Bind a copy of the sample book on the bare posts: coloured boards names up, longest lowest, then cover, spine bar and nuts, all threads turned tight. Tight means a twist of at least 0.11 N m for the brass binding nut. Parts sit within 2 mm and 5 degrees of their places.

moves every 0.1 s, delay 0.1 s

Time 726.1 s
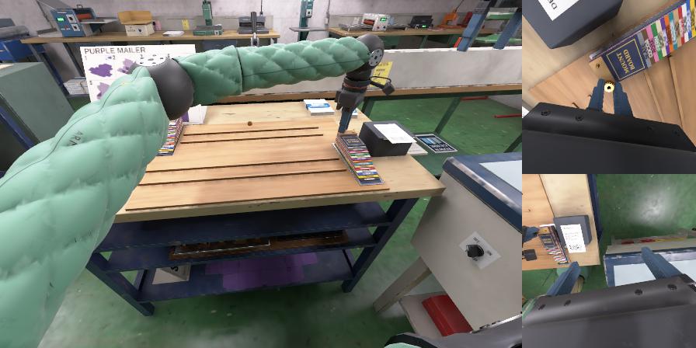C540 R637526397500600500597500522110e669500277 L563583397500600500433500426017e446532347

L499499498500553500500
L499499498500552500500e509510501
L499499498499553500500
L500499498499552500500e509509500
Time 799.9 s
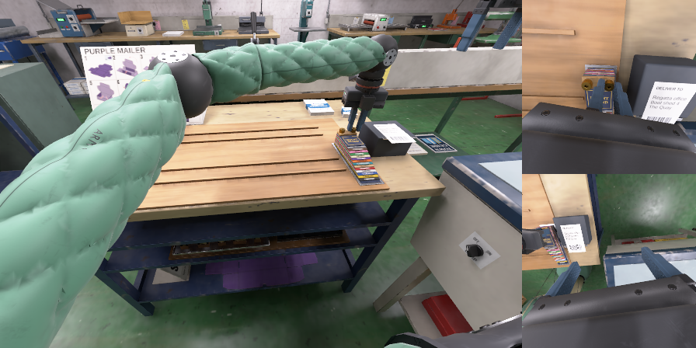C540 R637526397500600500597500522110e669500277 L572583398500600500598500479017e456531345

L499499499500551500500e509511500
L499499499500552500500
L499499499500551500500e507509499
L499499499500552499500
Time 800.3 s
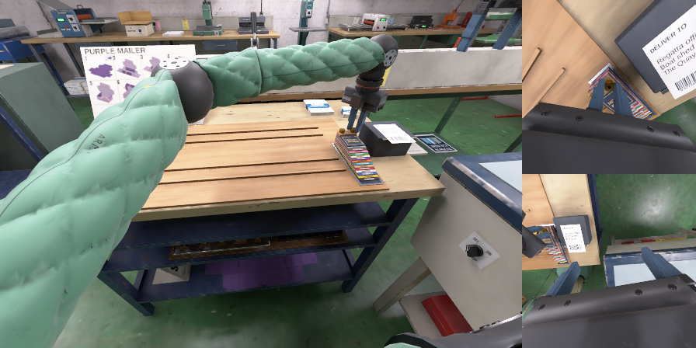C540 R637526397500600500597500522110e669500277 L572583398499600500555500416017e456533346

L499499499500552500500e510510500
L499499498500551500500
L499499498500550500500e508506499
L499499498500539500500
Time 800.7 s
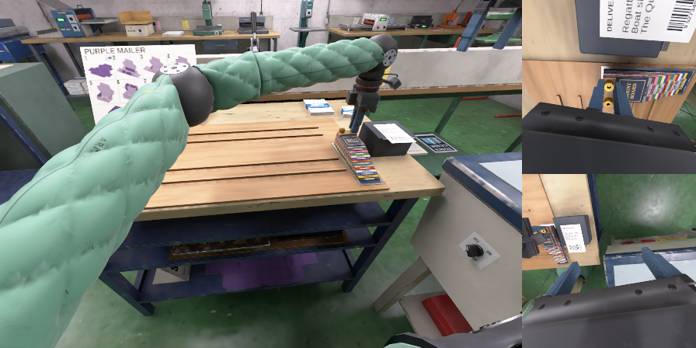C540 R637526397500600500597500522110e669500277 L572583398500600500480500402017e456536346

L499499498500528500500
L499499498500522500500
L499499498500520500500
L499499498500521500500
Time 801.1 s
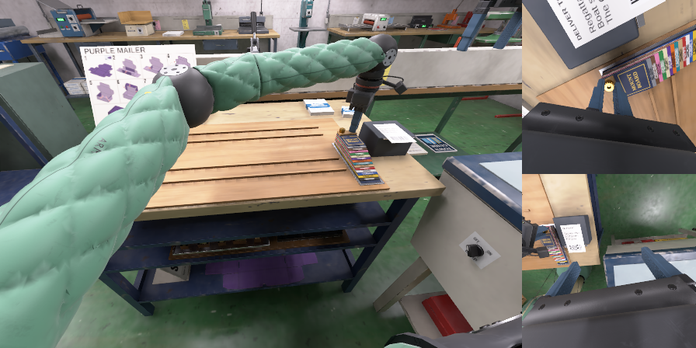C540 R637526397500600500597500522110e669500277 L572583398500600500441500419017e456536346

L499499498500520500500e509505499
L499499498500520500500
L499499498500521500500
L499499498500521500500
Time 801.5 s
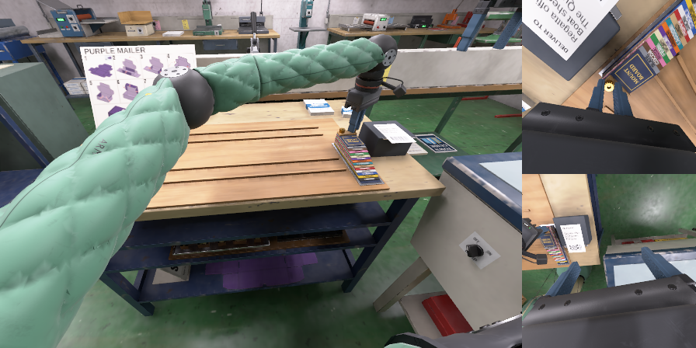C540 R637526397500600500597500522110e669500277 L572583398500600500419500441017e455537346

L499499498500519500500e510503499
L499499498500515500500
L499499498500511500500
L499499498500508500500
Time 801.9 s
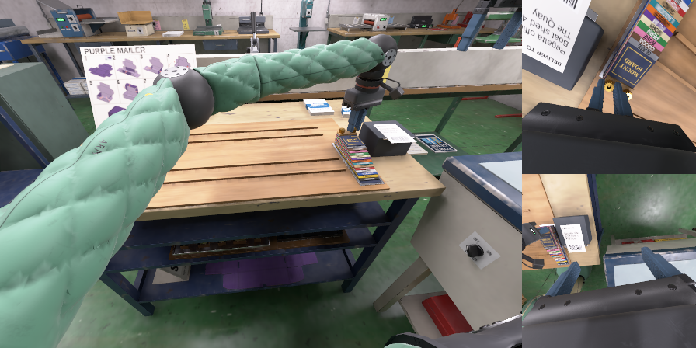C540 R637526397500600500597500522110e669500277 L572583398500600500407500463017e456537346

L499499498500507500500
L499499498500507500500
L499499498500507500500
L499499498500507500500
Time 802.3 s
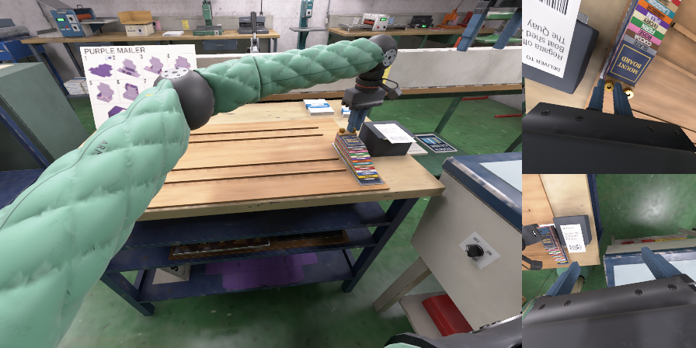C540 R637526397500600500597500522110e669500277 L572583398500600500404500472017e456538346

L499499498500507500500
L499498498500500500500
hold
hold
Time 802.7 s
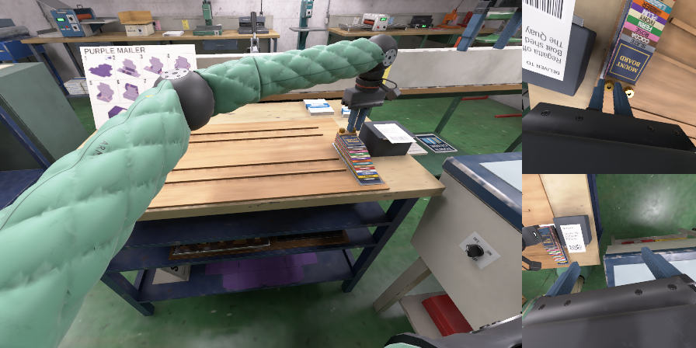C540 R637526397500600500597500522110e669500277 L572583398500600500402500478017e456538346

hold
hold
L499498499500508500500
L499498499500517500500
L499498499500521500500
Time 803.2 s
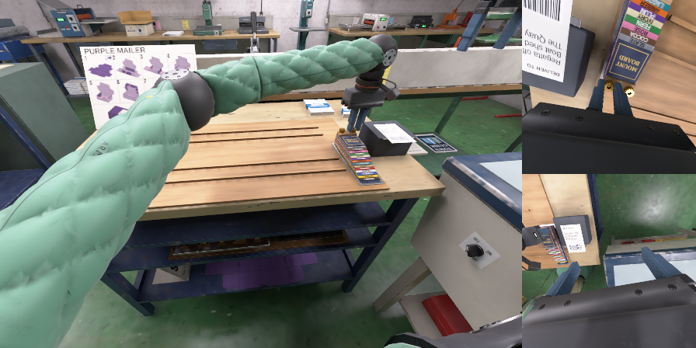C540 R637526397500600500597500522110e669500277 L572583398500600500402500481017e456538346

L499498498500520500500
L499498498500515500500e510503499
L499498499500510500500
hold
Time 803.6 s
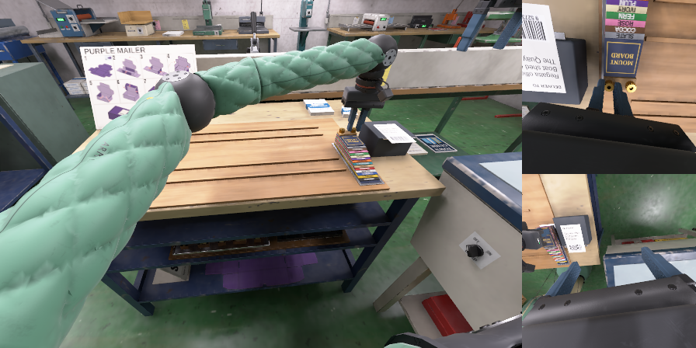C540 R637526397500600500597500522110e669500277 L572583398500600500400500509016e456539347

hold
hold
L499498499501508500500
L499498499501515500500
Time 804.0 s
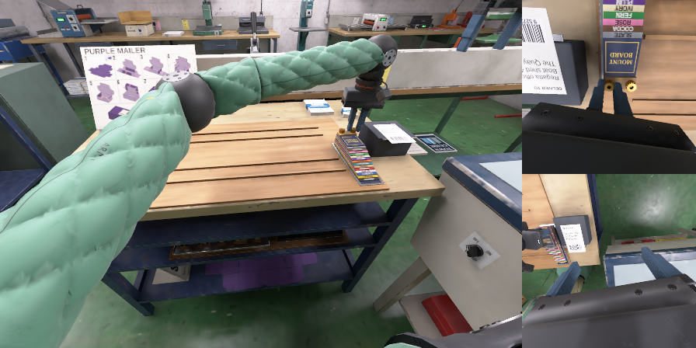C540 R637526397500600500597500522110e669500277 L572583398500600500401500514016e456539347

L499498498500514500500
L499498498500509500500
L499498498500505500500
hold
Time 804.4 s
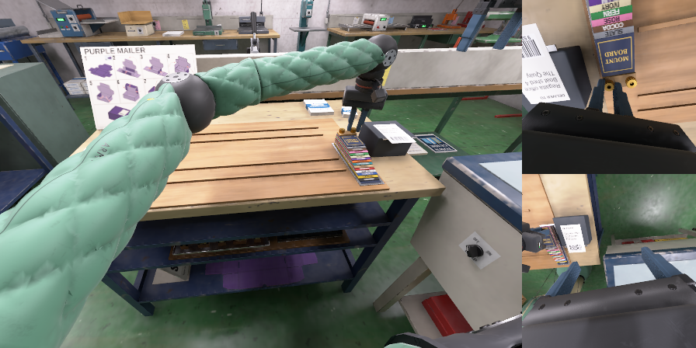C540 R637526397500600500597500522110e669500277 L572583398500600500405500531016e456540347

hold
L499498498500501500510
L499498498500501500508
hold
hold
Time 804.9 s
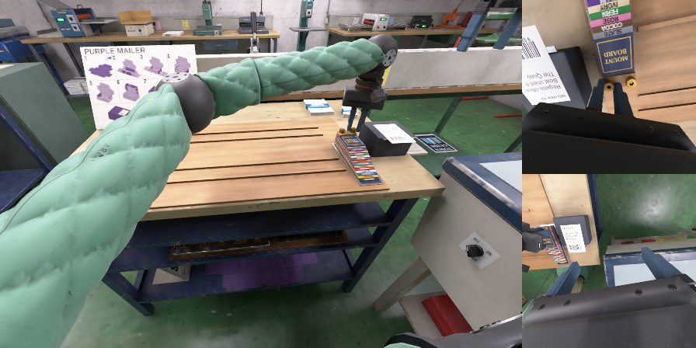C540 R637526397500600500597500522110e669500277 L572583398500600500405500531017e456540347

L499497499
L499491499e510497498
L499482498e510491497
L500467495
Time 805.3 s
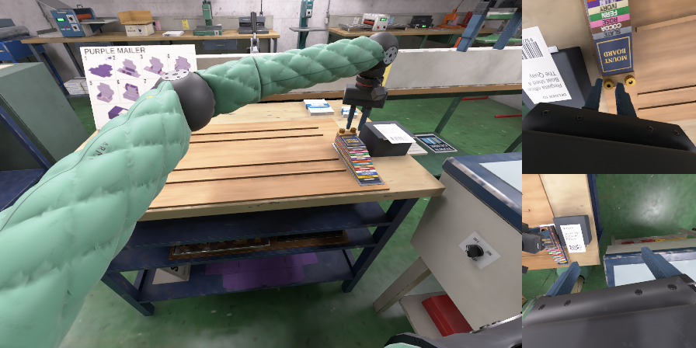C540 R637526397500600500597500522110e669500277 L572581398500600500405500532024e456538346

L501456491
L503453485
L504458480500500500540e512479494
L503466482500500500540e510475493
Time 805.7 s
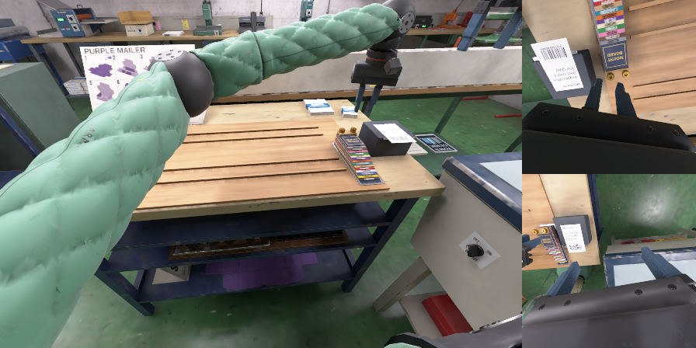C540 R637526397500600500597500522110e669500277 L573563393500600500405500532024e457530345

L502478488500500500540e509477493
L500489494e511488496
hold
hold
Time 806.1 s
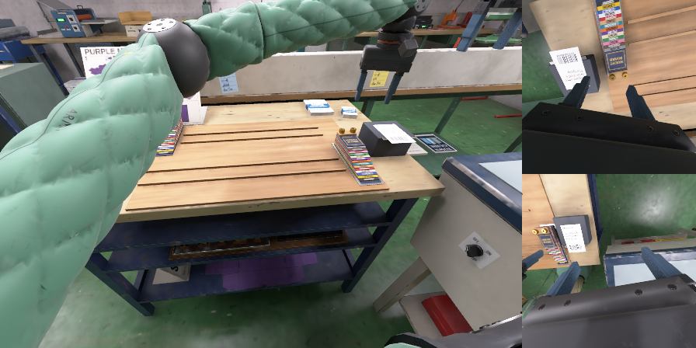C540 R637526397500600500597500522110e669500278 L574556390500600500405500532065e457519343

hold
hold
hold
hold
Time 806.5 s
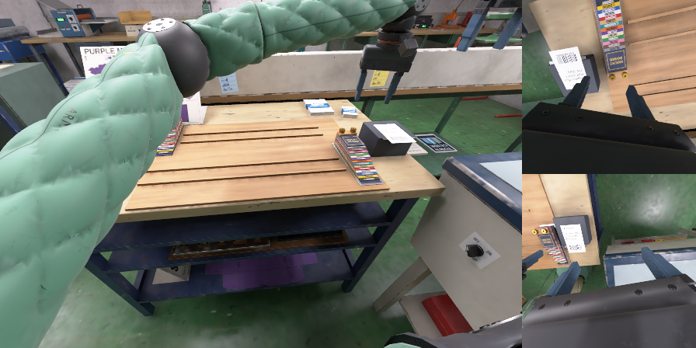C540 R637526397500600500597500522110e669500277 L574556389500600500405500532065e457519343

hold
hold
hold
hold
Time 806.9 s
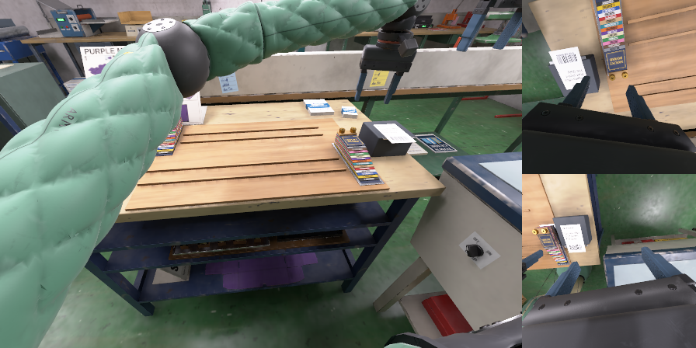C540 R637526397500600500597500522110e669500277 L574556389500600500405500532065e457519343

hold
hold
hold
hold
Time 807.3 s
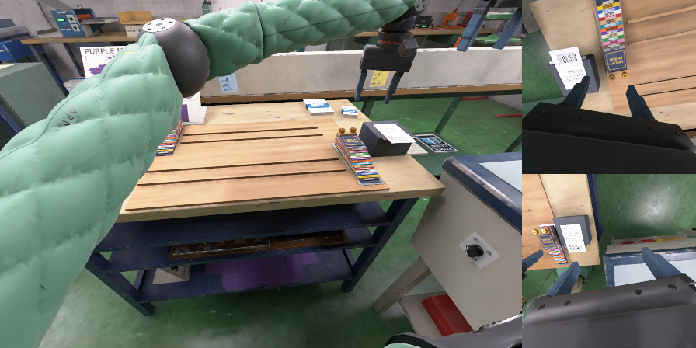C540 R637526397500600500597500522110e669500277 L574556389500600500405500532065e457519343

done
